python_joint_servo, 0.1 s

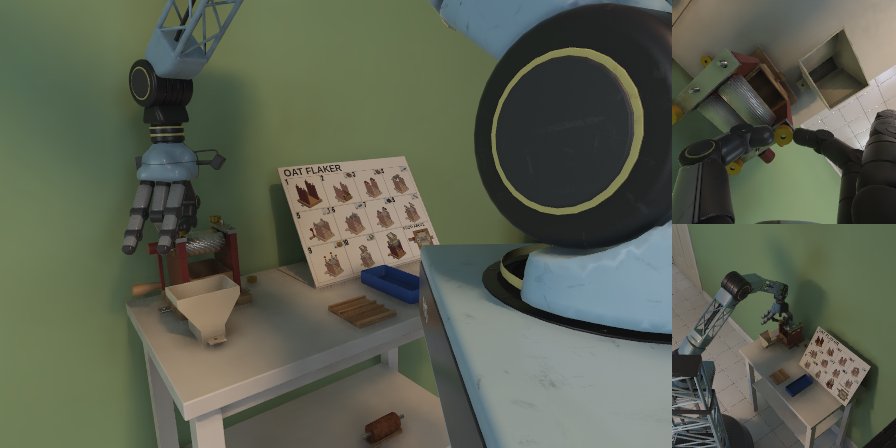R joints 56 40 20 92 -17 50 -119, 595 -491 964, 0 -1 -100, 1 100 -1, 22, tips 0 -24 158, 30 120 161, 0 21 160, -30 121 161. Torso joints 506. Base. Camera 216 295 1155, 9 -97 -22, -100 -9 -4
arm.servo_j([0.983, 0.704, 0.351, 1.604, -0.297, 0.880, -2.082])
arm.gripper.move(0.022)
arm.move_thumb(0.000, -0.024, 0.158)
arm.move_index(0.030, 0.120, 0.161)
arm.move_middle(0.000, 0.021, 0.160)
arm.move_ring(-0.030, 0.121, 0.161)
torso.move(0.506)
base.move(0.000, 0.000, 0.000)

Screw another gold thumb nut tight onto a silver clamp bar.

arm.servo_j([0.982, 0.704, 0.350, 1.605, -0.296, 0.880, -2.079])
arm.gripper.move(0.020)
arm.move_thumb(0.000, -0.027, 0.158)
arm.move_index(0.030, 0.124, 0.157)
arm.move_middle(0.000, 0.016, 0.160)
arm.move_ring(-0.030, 0.125, 0.157)
